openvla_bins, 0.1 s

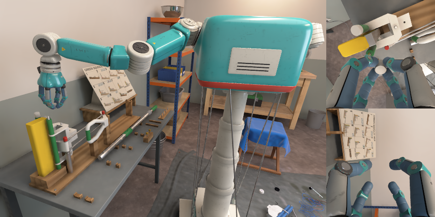R 278 -301 1181, -99 -6 11, 10 -91 39, 42, tips 0 -28 123, 28 0 123, 0 28 123, -28 0 123. L -398 -14 687, -15 90 41, -8 -42 90, 13, tips 0 14 123, 14 0 123, 0 -12 123, -12 0 123. Base. Camera 584, 4 -93 -37

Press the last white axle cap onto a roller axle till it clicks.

128 128 128 128 128 128 85 128 128 128 128 128 128 128 128 128 128 128 128 124 131 125 129 128 126 0 128 128 128 127 128 128 128 129 128 129 128 128 128 128 128
